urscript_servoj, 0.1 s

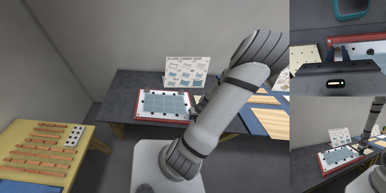R joints 36 29 135 0 16 -32, 352 -212 46, -1 1 -100, 6 100 0, 24. Torso joints 513. Base. Camera -1 152 738, 63 2 -78, 3 -100 0
servoj([0.6281, 0.5021, 2.3629, 0.0018, 0.2847, -0.5657])
rq_move(200)
set_torso([0.513])
set_base([0.000, 0.000, 0.0000])

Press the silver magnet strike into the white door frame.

servoj([0.6294, 0.4880, 2.3565, 0.0019, 0.3047, -0.5671])
rq_move(184)
